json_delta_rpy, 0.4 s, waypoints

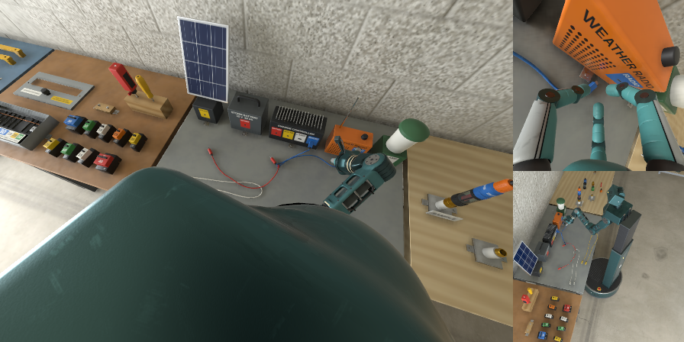R 599 7 48, 64 1 -77, 40 -86 32, 29, tips 0 -23 152, 19 11 151, -19 11 152. Base. Head 41 64. Camera 76 41 720, 33 29 -90, 66 -75 0

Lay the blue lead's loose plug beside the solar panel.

{"arm": {"position": {"x": 6.1, "y": 3.7, "z": -26.5}, "rotation": {"roll": 0.0, "pitch": 0.0, "yaw": -0.4}, "grip": 0.17, "thumb": {"thumb_x": 0.0, "thumb_y": 0.3, "thumb_z": 0.0}, "index": {"index_x": -0.7, "index_y": -0.1, "index_z": -0.1}, "middle": {"middle_x": 0.4, "middle_y": -0.2, "middle_z": -0.1}}, "base": {"forward": 0.1, "left": 0.0, "turn_left": 0.0}}
